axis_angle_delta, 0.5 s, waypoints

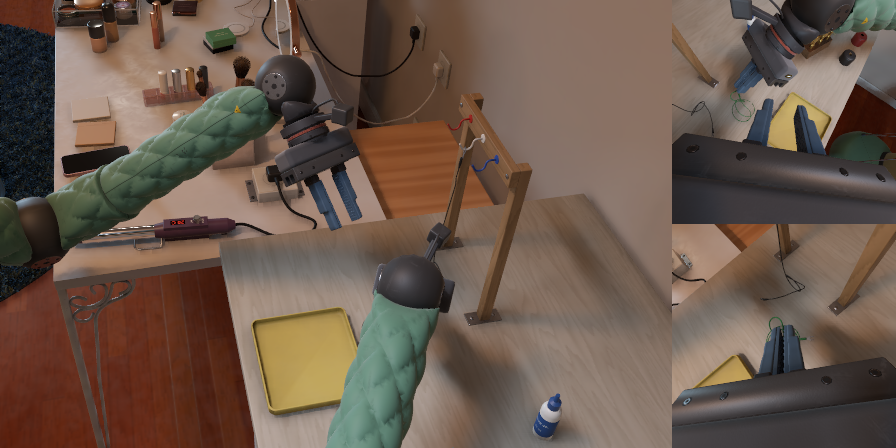R 959 170 111, 40 56 -73, 81 -59 -1, 3. L 851 227 244, 20 -71 -68, -96 -28 0, 27. Camera 510 -527 994, 29 67 -68, 93 -36 5

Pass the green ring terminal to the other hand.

right position: -4.1 -2.5 5.0; rotation: 0.07 -0.01 1.00 26.3; gripper: 0.0
left position: 0.9 -3.0 -1.7; rotation: 0.37 -0.63 0.68 0.1
